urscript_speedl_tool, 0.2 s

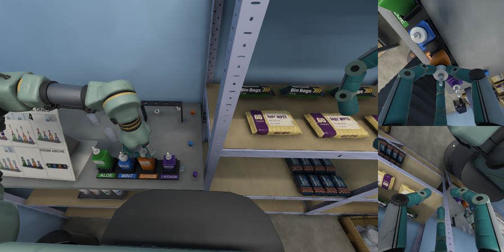R 227 129 118, 0 100 0, -100 0 -5, 45, tips 0 -31 147, 26 15 146, -26 15 146. L -162 463 276, 0 100 0, 6 0 100, 23, tips 0 20 145, 17 -9 144, -17 -10 144. Base. Camera 1443, 0 76 65, 100 0 0

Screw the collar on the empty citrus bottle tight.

speedl(in_tool([0.000, 0.000, 0.000, 0.00, 0.00, 0.00]), a=5) # right
rq_move(174) # right
set_thumb([0.000, 0.000, 0.000]) # right
set_index([0.000, 0.000, 0.000]) # right
set_middle([0.000, 0.000, 0.000]) # right
speedl(in_tool([0.000, 0.001, 0.007, 0.01, 0.00, 0.87]), a=5) # left
rq_move(240) # left
set_thumb([0.000, 0.000, 0.000]) # left
set_index([0.000, 0.000, 0.000]) # left
set_middle([0.000, 0.000, 0.000]) # left
set_base([0.000, 0.000, 0.00])
